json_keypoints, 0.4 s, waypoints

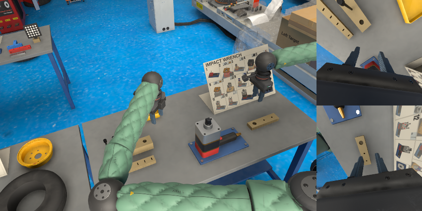R 611 -195 171, 0 0 -100, 98 -19 0, 34. L 765 304 202, 0 -1 -100, 45 -89 0, 54. Camera 3 675 1035, 66 -33 -67, -52 -85 -9
{"right": {"points": [611.6, -194.9, 291.4, 585.2, -189.8, 171.4, 637.8, -199.9, 171.4]}, "left": {"points": [764.9, 305.1, 322.1, 781.3, 271.6, 202.3, 747.9, 337.2, 202.0]}}

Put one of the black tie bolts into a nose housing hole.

{"right": {"points": [611.6, -194.4, 290.9, 585.0, -189.4, 171.0, 637.7, -199.6, 170.9]}, "left": {"points": [799.0, 397.5, 303.7, 818.6, 377.1, 183.8, 780.7, 417.8, 183.6]}}
